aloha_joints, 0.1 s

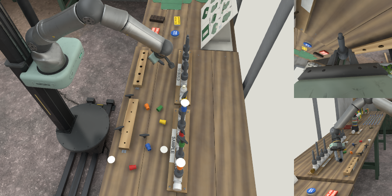R joints 12 53 22 88 19 59 28, 563 151 75, -28 53 -80, -62 -73 -27, 33. Torso joints 536. Camera 700 -746 959, -13 57 -81, 99 15 -5
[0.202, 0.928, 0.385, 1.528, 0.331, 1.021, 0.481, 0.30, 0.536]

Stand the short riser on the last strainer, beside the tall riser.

[0.269, 0.843, 0.424, 1.649, 0.338, 0.889, 0.356, 0.21, 0.536]
